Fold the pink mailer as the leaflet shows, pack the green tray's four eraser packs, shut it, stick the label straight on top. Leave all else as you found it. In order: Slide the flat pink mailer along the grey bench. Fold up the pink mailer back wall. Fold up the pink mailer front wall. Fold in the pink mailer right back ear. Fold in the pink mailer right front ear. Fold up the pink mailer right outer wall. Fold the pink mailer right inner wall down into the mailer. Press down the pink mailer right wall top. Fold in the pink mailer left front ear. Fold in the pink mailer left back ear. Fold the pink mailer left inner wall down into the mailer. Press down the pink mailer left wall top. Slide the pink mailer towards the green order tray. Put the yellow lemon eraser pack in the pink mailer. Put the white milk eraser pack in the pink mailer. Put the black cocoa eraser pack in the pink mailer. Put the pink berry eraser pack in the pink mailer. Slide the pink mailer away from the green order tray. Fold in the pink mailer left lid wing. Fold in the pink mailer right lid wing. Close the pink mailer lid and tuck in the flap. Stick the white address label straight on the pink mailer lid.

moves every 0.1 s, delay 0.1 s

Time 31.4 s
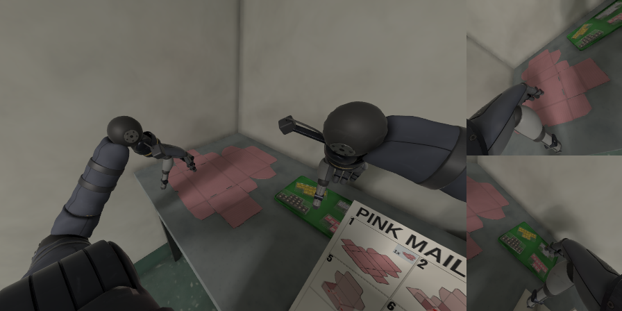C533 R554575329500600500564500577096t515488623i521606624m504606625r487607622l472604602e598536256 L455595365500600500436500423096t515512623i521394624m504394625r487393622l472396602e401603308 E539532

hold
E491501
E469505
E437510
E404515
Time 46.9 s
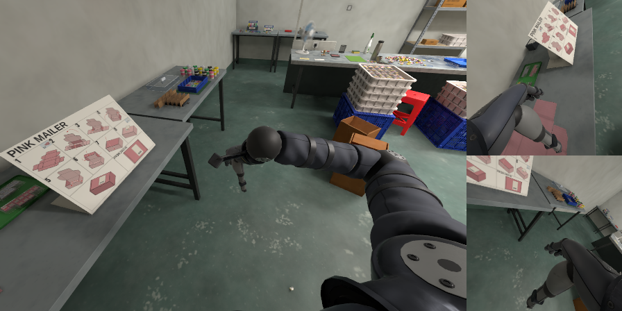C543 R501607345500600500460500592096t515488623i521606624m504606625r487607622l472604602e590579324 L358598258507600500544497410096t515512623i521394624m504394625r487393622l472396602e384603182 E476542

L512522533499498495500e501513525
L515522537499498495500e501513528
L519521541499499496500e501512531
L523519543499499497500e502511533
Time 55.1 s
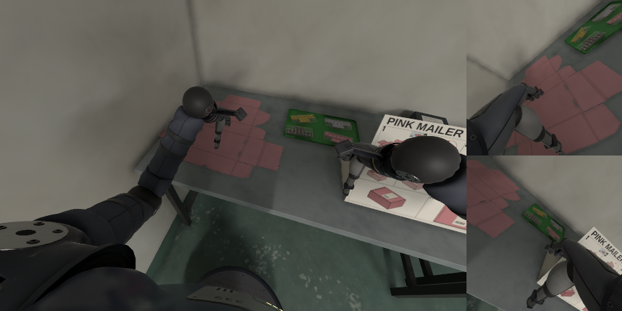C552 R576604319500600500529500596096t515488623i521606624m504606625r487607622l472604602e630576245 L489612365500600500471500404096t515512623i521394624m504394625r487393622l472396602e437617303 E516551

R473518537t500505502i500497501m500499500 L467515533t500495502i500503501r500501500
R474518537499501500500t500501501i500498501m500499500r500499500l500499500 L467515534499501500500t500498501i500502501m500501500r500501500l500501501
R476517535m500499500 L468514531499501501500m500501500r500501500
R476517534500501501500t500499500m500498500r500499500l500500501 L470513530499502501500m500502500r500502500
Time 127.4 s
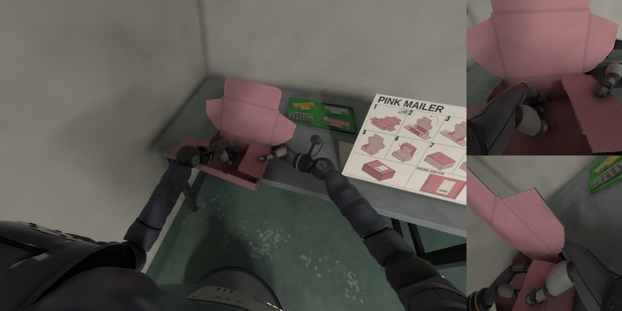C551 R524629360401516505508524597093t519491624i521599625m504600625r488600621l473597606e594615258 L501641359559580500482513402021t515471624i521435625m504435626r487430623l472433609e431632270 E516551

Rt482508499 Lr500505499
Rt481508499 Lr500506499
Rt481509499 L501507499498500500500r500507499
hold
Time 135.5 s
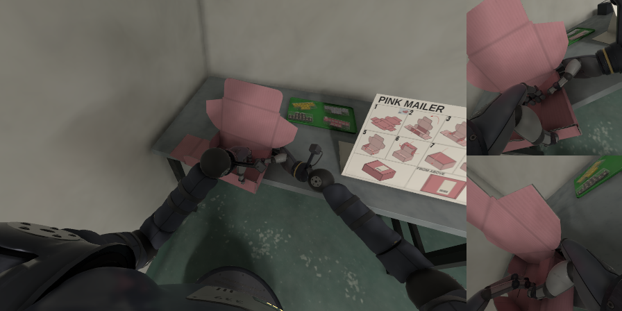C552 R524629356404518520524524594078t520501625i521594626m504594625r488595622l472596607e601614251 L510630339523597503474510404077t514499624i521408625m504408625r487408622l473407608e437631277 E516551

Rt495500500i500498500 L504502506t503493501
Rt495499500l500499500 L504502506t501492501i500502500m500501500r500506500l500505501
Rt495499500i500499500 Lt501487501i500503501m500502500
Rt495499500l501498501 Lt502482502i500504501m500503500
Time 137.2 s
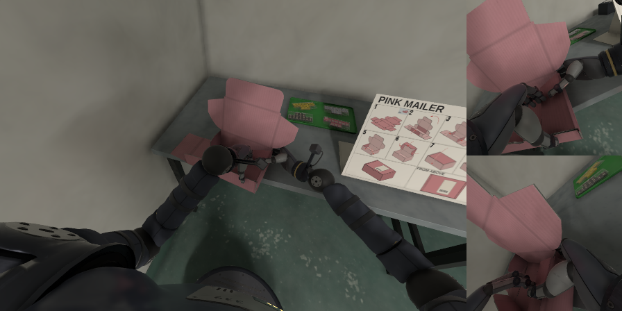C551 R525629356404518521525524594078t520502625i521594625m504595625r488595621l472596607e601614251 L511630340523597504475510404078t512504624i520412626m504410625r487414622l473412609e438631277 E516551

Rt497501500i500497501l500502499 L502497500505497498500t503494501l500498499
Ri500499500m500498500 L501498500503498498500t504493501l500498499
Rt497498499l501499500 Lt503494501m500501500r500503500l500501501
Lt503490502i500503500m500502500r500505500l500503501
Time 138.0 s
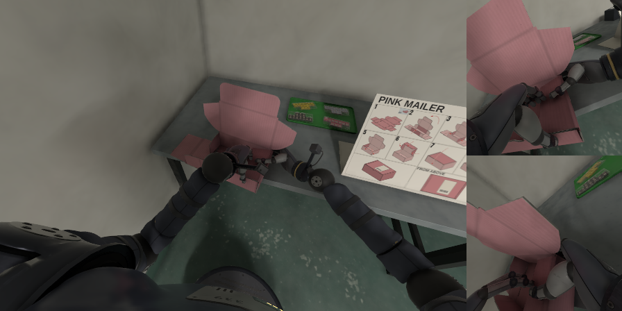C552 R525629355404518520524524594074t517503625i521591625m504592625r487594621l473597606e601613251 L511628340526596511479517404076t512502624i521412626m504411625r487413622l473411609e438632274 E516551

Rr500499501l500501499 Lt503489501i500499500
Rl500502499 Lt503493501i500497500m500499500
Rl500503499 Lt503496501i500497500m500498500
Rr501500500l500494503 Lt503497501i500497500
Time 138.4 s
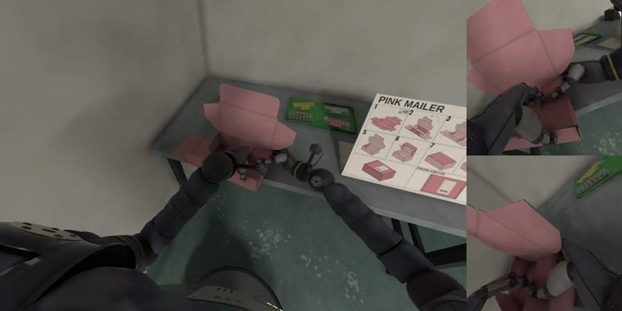C552 R525629355404518520524524594074t517503625i521591625m503593625r487596622l472599605e601614251 L511628340526596511479517404072t512499625i521413626m504411625r487413622l473411609e438632274 E516551

Rl500502499
R499501500r500501500l500499500 L501501501500500500500t503491501i500501500m500501500
R500502501 L501501500499501500500t503484501i500505500m500502500
R501502502t498500500l500501499 L501502500497502501500t503477500i500509500m500505500
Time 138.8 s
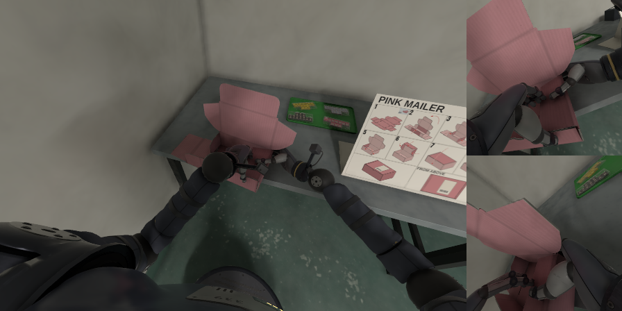C552 R524629355404518520524524594074t517502625i521590625m503593625r488596622l472600605e601614251 L511628340526596511479517404077t512501625i521410626m504410625r487413622l473411609e438632274 E516551

Rl500495502 L502506500494503502500t503478500
R500501500499498500500l500491504 L502508500493503503500t502484499m500504499r500503500l500502500
R505500499495494502500t498498499i500501500m501498500l500493503 L501506501495503502500t502491499i500502499r500504500l500504500
R512499498492490503500t498496499i500504500m501501500l500498501 Lt502497500i500499500m500499500
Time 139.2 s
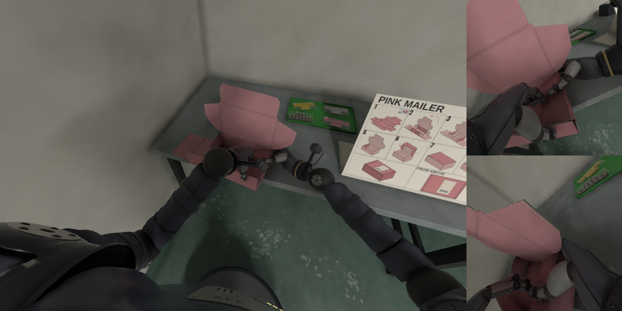C552 R525629356404518520524524594075t517503625i521591625m503594625r488597622l472598605e601613252 L512630340524597504475510404061t513491625i521417626m504414625r487413622l473411609e439631277 E516551

R517499497490486504500t499495500i500505500m500503500l500502499 L500502501499500500500t502500500i500497500
R519499496491485504500i500505500m500503500r499500500 Lt501501500i500496500
R520499495494485504500m499502500r500499500l500502500 Lt501498500i500501500m500503500r500502500l500501500
R518500495499486503500t500499500 Lt501498500m500503500r500504500l500504500
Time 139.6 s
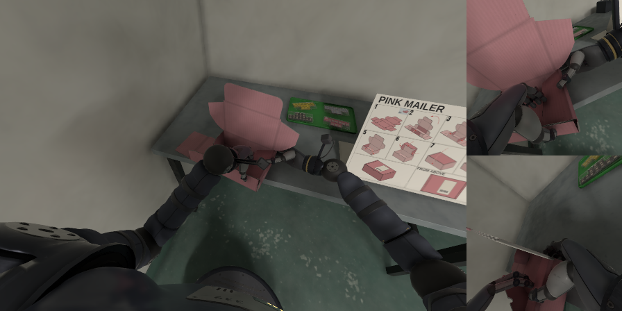C552 R530629355401515502508536593083t515498624i521595625m504596625r488598622l472596606e603610255 L512631339523597500473507404062t514491625i521415626m504414625r487416622l473415609e439631278 E516551

R511503494508490501500e496502502 Lt501498500i500502500m500502500
R504506494515495499500m500498500
R501508495517498498500r500498500 Lt500499500
R501508496517500498500t500501500i500498500m500499500r500495500l500498501 Li500499500
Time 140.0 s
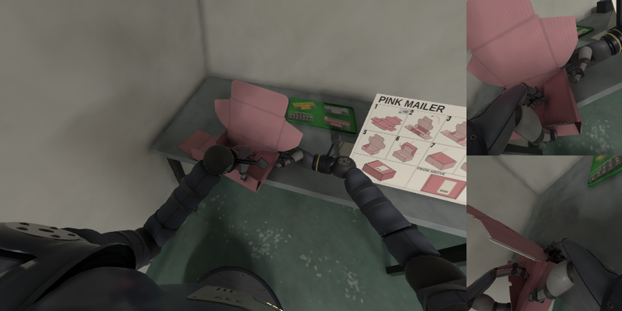C552 R536629352402513486491531595087t515497625i521598625m504599625r488598621l472597606e601611256 L512631339523597500473507404062t515493625i521416626m504417625r487420622l473419609e439631278 E516551

R500508497517501498500t500506501i500495501m500498501r500495500l500496502
R497508499517502498500t500507501i500494501
R491507502515504498500t500507501i499494501m500498500r500498500
R487506504513506498500
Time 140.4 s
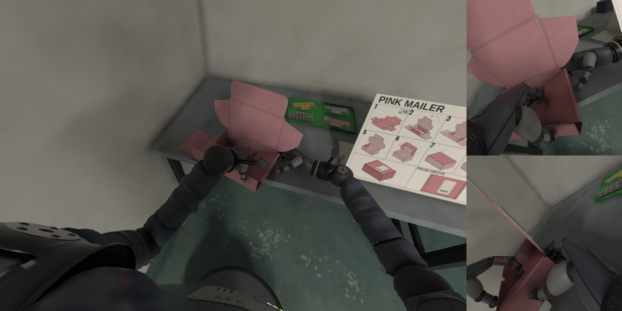C552 R536633351402520492492503600081t515501625i521597625m504597626r488593621l473594607e596617252 L512631339523597500473507404062t514494624i521416626m504417625r487420622l473419609e439631278 E516551

R487503504509505498500t500495499i500501500r500504500l500504498 L501502500499501501500e497497506
R490502503506504499500t500494499i500501500 L502504500497501501500t501499500e495496510
Rt500493498 L504507500496502502500e496495511
L505508500496502502500e498496510
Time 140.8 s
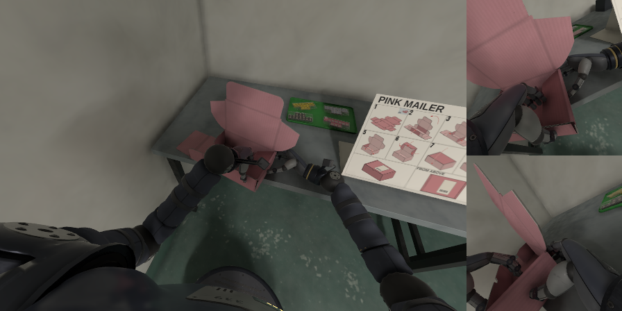C552 R532635353403523502499488599082t515499625i521597625m504596625r488595622l473595607e590621250 L512631339522598498472505404063t514494624i521415626m504417625r487420622l473419609e438630280 E516551

L503505500
L500502500499500500500
Rt500501501i501498500
Rt500502501
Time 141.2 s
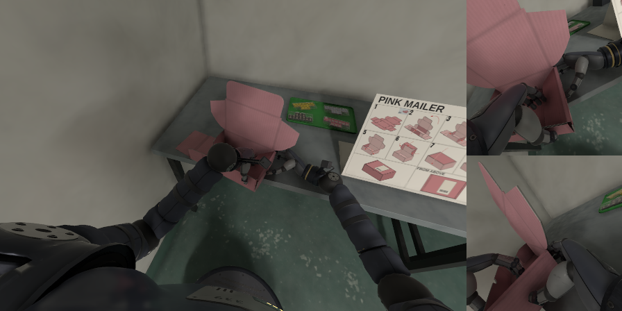C552 R532635353403523503500487599086t515495623i521597625m504596625r488596621l473595607e590621250 L513633339520598494471501404064t514495624i521415626m504417625r487420622l473419609e437629282 E516551

Rt500503501
Ri500497501
Rt500503501
hold
Rt500503500l499502499
Rt501501500
Rt500504501m500499500r500494500l499498501
R500500499500501500500t500508501i500495500m500498500 L501502500500501500500m500499500
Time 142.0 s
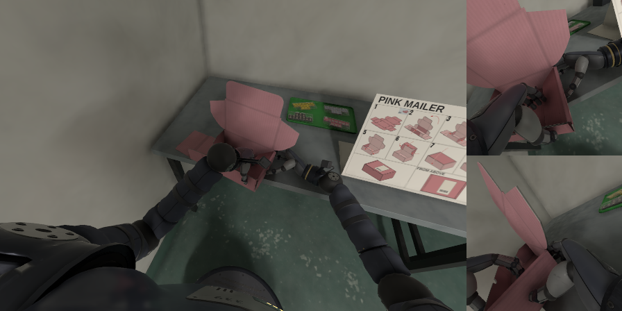C552 R532635353403523502500488599085t515496624i521597625m504596625r488596621l473594607e590621250 L513634339520598494471500404064t514495624i521415626m504417625r487420622l473419609e437629282 E516551

R502500498500503499500i500496501 L501505499499505498500t501498500i500499500m500498500r500498500l500497501
R504500497501504499500i500495501m500498500 L502509498498509497500t501499500i500498500m500497500r500494500l500496501
R502500499501503499500t501504500m500498500r500498500l500499501 L503513496498508497500m500497500r500492500l500492500
R499500500500502500500t501501500i500497500 L506514495498506497500i501498499
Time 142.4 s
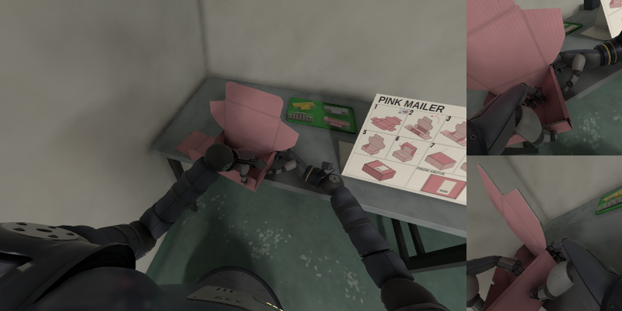C552 R533635352403524506503487599078t515502625i521595626m504594625r488590621l472592608e591622248 L514636338522597491463500407066t515495624i520413626m504414625r487417622l472415610e435629282 E516551

R498499500500502500500l500498501 L508512494498504497500
R497500500500503500500t501500500r500499500 L509508494499501497500m500499500
R493500502500505499500 L509504494499499498500
R490500502500505499500t501500500 L509502493498499498500t500499500
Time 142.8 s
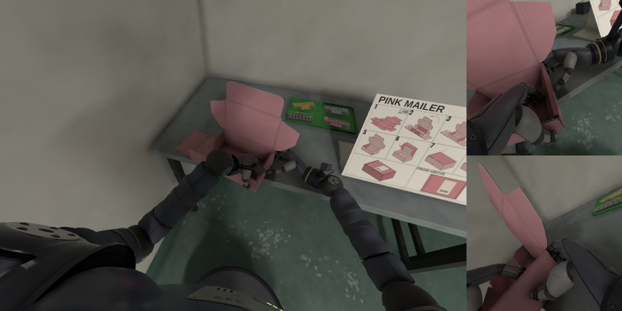C552 R533635352403524509506487599078t514500625i521594625m504593625r488589621l472591609e591622246 L516640336526596488459500409067t515495624i520412625m504413625r487412622l472410609e434630279 E516551

R491500501500503500500i500499500 L512504492498499498500i502500501
Rt502503501 L513505491498500497500t501498500
L512504492498500497500
Rt502503501 L509503494498500498500t501498501i505502501
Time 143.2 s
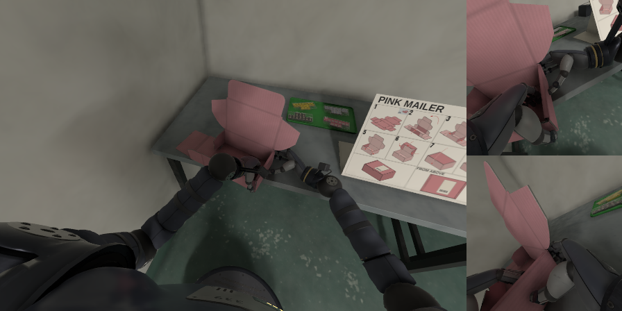C552 R532635353404525513510487599082t513496624i521594625m504593625r488589621l472590609e591622246 L520640334530595489463500407068t515494624i517411625m504412625r487412622l472410609e436631276 E516551

L507504495i505502501
L506504496i505502501
Li506503501
Li505502501r500504500l500504500
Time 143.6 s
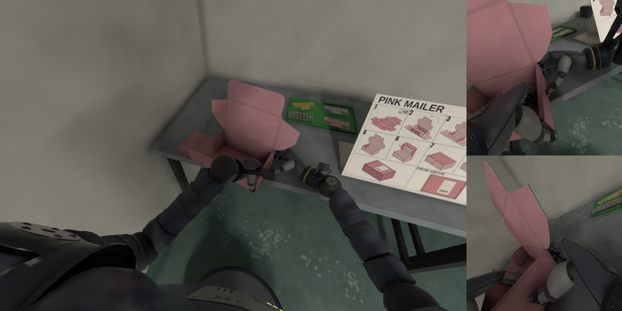C551 R532634353404525513510487599083t512496624i521594625m504593625r488589621l472590609e592622246 L521641333531595489465501406068t515494625i518411625m504412625r487412622l472410609e438632275 E516551

Lt500494500i504504501m500502500r500505500l500505500
Lt500489500i503506501m500503500
Lt501486499i503508500m500504500
Lt501489500m500502500
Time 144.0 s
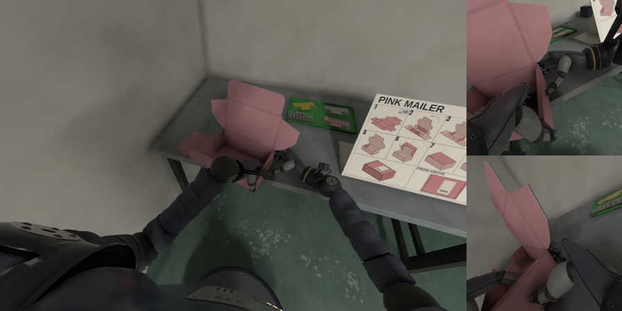C551 R532635353404525513510487599083t513496624i521594625m504593625r488589621l472590609e592622246 L521641333531594489465501406065t514492625i517411625m504414625r487417622l472415609e438632275 E516551

Lt501492500i504507501l500501500
Lt501495500i504505501
Lt501497500i504504501m500499500
Lt501498500
Lt501499500i504503500
R495501500 L507503497498502500500t501500500i504502500m500499500
R498501500 L510503497498501500500e504499506
R503501500501499501500 L516502496498500500500e505498510
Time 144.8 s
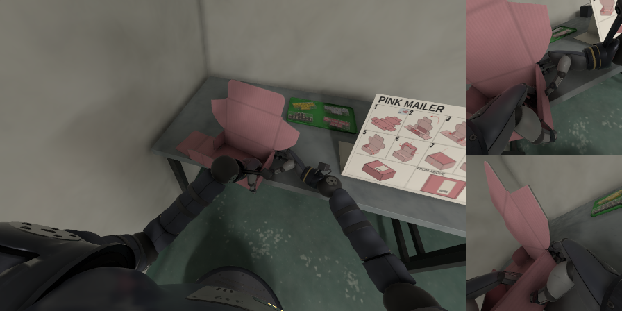C552 R532634353404525513510487599083t512496624i521594625m504593625r488589621l472590609e592622246 L522641333531594489465500406066t514494624i517411624m504415625r487417622l472416609e438632275 E516551

R510502500500497501500 L524502495499499500500t501499500e510497513
R516502501500495500500 L532502495499497500500m501499500e516496515
R522501500501494500500 L538502494499495500500t501499500e521494519
R526501500501493501500 L542502494499494500500e524492523
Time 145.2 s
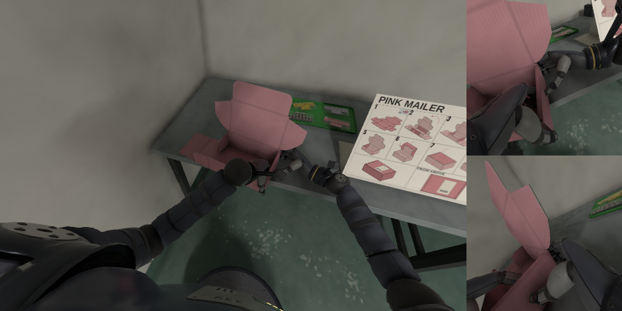C552 R540634353403525506503487599083t513495624i521594625m504593625r488589621l472590609e593621247 L530641332531595490471500404068t514495624i516411624m504414625r487417622l472416609e442631279 E516551

R526501500500493501500 L543502495499494499500i505501501e527490523
R524501501500493500500 L541502496499494499500e531492514
R521501500500494500500 L537501496499495500500e533495505
R516501500500495501500 L532501496499497500500
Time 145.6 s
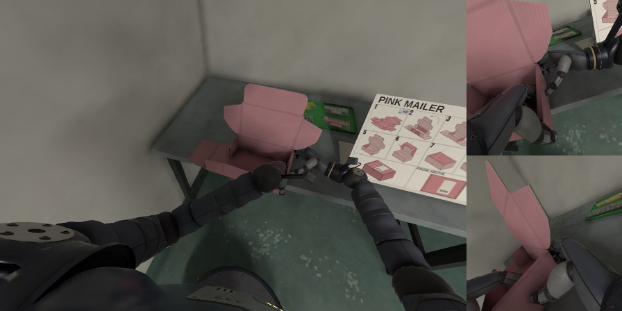C552 R552634352403525495491487599083t512495624i520594625m504593625r488589621l472590609e596616253 L546641331532594494483500401068t515495624i516411625m504414625r487417622l472416609e452627287 E516551

R510501500501496501500 L524501497499498499500
R503501500 L516501498
R498501500 L510501498
hold
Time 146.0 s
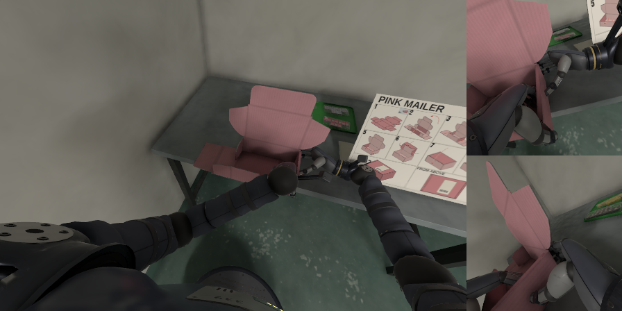C552 R558634352404525490486487598083t512495623i520595625m504593625r488589621l472590609e597613257 L552641330532594495488499401068t515495624i516411625m504414625r487417622l472416609e461626287 E516551

L506501499500502500500
hold
hold
hold
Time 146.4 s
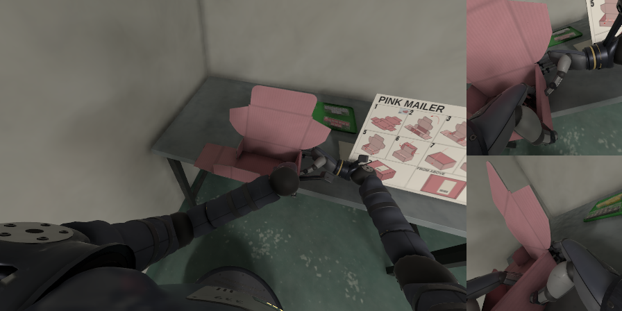C552 R558634352404525490486487598084t512495623i520595625m504593625r488589621l472590609e598613257 L553641330532595496488500401068t515495624i516411625m504414625r487417622l472416609e462626287 E516551

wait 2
Le504501495
Le509505484
Le514507475
L505501499499502499500e514506476
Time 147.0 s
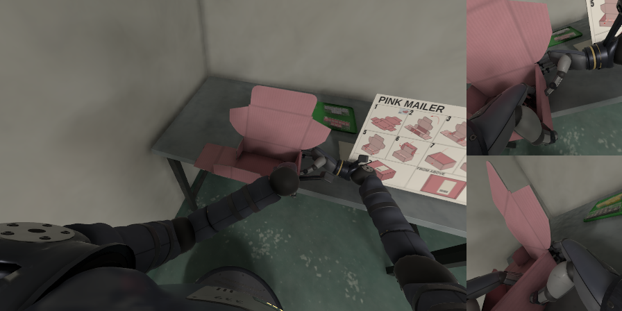C552 R558634352404525490486487598084t512495623i520595625m504593625r488589621l472590609e598613257 L553641330532595496488500401068t515495624i516411625m504414625r487417622l472416609e463627283 E516551

Le509503486
hold
hold
R504502498499504496500 L493499501t500497500i504502501e488500509
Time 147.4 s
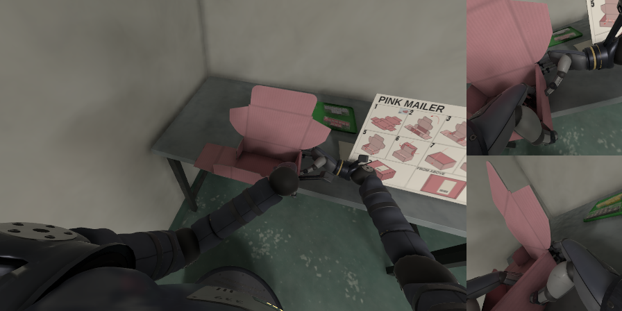C552 R558634352404525490486487598084t512495623i520595625m504593625r488589621l472590609e598613257 L553641330533594496489500401068t515495624i516411625m504414625r487417622l472416609e467629277 E516551

R515503496499508490500t503504501r500504500l500504499 L482496504500503499500t501492500i504505501m500501500e474499517
R524498495499510487500t502505501m500501500r500506500l500505498 L472489508501502499500t501485500i502509501m500503500e465496525
R528492493499509487500t501504500i500498500m500499500r500503500l500503499 L467480508501501499500t501477498i500511499m500506499e462492530
R530486482498506486500t500505500i500497500m500498500r500496500l500498501e535481470 L467470508501501498500t501475497i500512499m500507499e461486537
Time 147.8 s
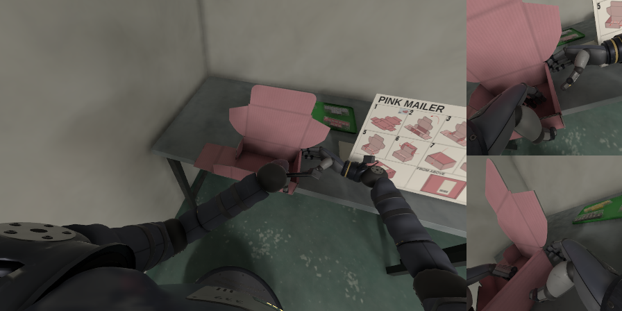C552 R565634351408539499494490599079t515500625i521594625m504593625r488593622l473593608e603612251 L544638332534594496487501401055t516486624i520417626m504415625r487417622l472416609e458629283 E516551

R527484472496505484500t500507501i500495501m500497500r500497500l500499501 L467463507502501498500t500488499i500504500m500503500e461480539
R514482472494505484500t500508500i500494500m500496500 L465468505503500498500t499513501i501497500m500501501r500502500l500501500e463484526
R499482476494505484500t500502500i500497500r500499500l500499500 L463477504503500498500t499516502i501497500m500502501r500505500l500504500
R489481480494504484500t500505500i500498500 L462487503502501498500t499511501
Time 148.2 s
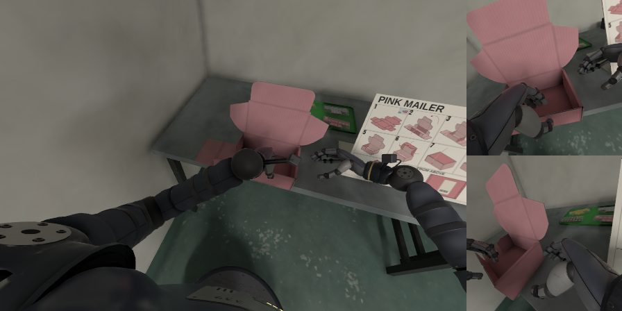C552 R574629341419559502501497600066t515508625i521588626m504589625r488590622l473590609e618602237 L530625335536593499486505401041t515477624i521422625m504420625r487418622l472417609e441622296 E516551

R484481483493505485500t500499500i500499500m500498500r500497500l499499500 L462493502503501498500t500500501i500504500m500504500l500504500
R482484487493505486500t500504500i500498500m500499500 L463496500503500498500t500496500i500502500m499500500r500504500l500504500
R480487490493505485500t500500499m500497500r500497500l499501499 L463496499503500498500t501487498i500505499m500502499r500505500l500505500
R479490494492505485500t500503500m500498500l499502499 L463497499503500498500t500496500i500504500m500505500r500505500l500504500
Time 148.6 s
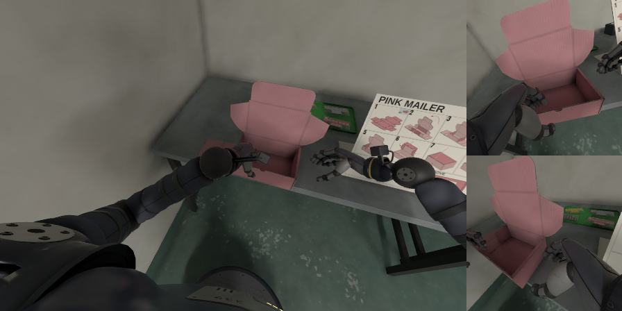C552 R568622334435576501508506599062t515510625i521586626m504587625r488587622l473585610e627590233 L514622336540592503486510402042t515481625i521425625m504423625r487423622l472422609e425621293 E516551

R478491497493506485500t500512499i500493500m500495500r500496500l499500499 L463499498503500498500t500497500m500505500r500506499l500505500e454487483
R476493499493506485500t500502500i500499500m500499500l499501499 L462501497503500497500i500503501m500504501l500504500
R476493499493505485500t500508499i500495500m500497500l499501498 L462503496503500497500t499497500i500504500m500505500r500506500l500505500
R484495500495504489500t500494500i501500500m500499500l499503498 L464507496503500498500i500504500m500505500l500504500
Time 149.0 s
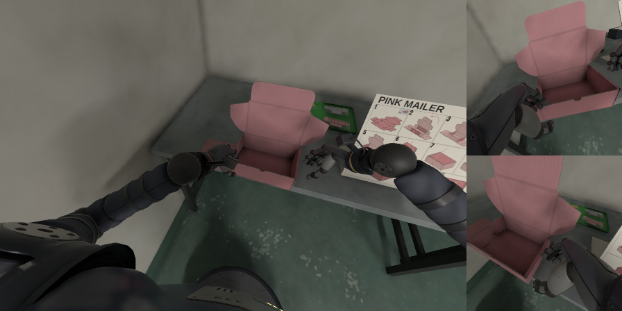C552 R560620332451587498518512598051t515517624i520582626m504584625r488584622l473582611e625589243 L500621335542590507486514402033t515476624i521429625m504428625r487429621l472427609e405616285 E516551

R493498500498502495500l500498499 L466512496503500498500t500497500i500505500m500505500r500505500l500505500
Ri500501500l500501499 L467519495503500498500t500496500i500504500m500505500r500504500l500504500
Rt500498500l500501500 L468526494504500498500i500504500m500505500r500505500l500505500
R499499499 L499500499500500500500t500496500i500505500m500505500l500504500
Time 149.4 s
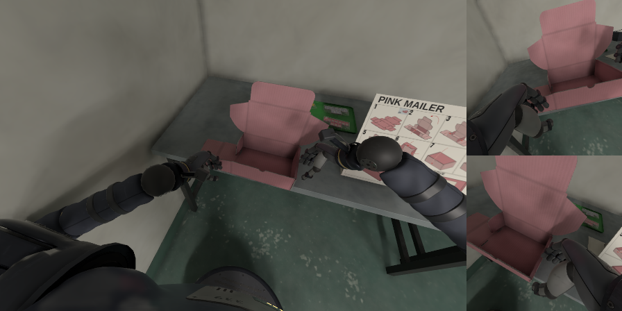C552 R556619332460591495523515596056t515512624i521582626m504583625r488583622l473583609e621589250 L485626333545589511486519403022t515472624i521435625m504435625r487436622l472433609e386606272 E516551

Lt500496500m500504500
L499500500t501494498i500503499m500502499
Lt502483495i499508497m500505498
Lt503475490i499513495m500507497
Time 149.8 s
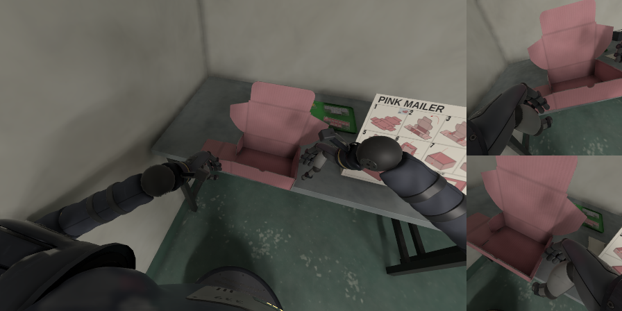C552 R556618332460591495523515596056t515512624i521582626m504583625r488583622l473585609e622589250 L485626333546588511486519403011t516466623i521440625m504439625r487438622l472437609e386606272 E516551

R499500500
R500500500 L500500500t500495499i500503500m500502500e505508495
Lt499514505i501495502m500495502e513518486
Lt499515505m500494503e519525479
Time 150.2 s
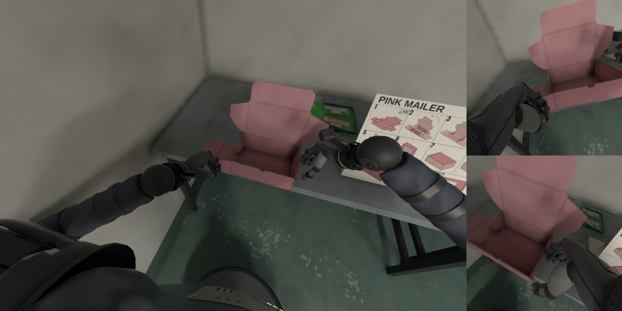C552 R556618332460591495523515596056t515512624i521582626m504583625r488583622l473585609e622589250 L486626333546588511486519403000t516454620i521443624m504445623r487438622l472437609e388607271 E516551

Lt499512504e523526477
L501500500m500498501e526526477
Lt500501500e529525477
Le531524478
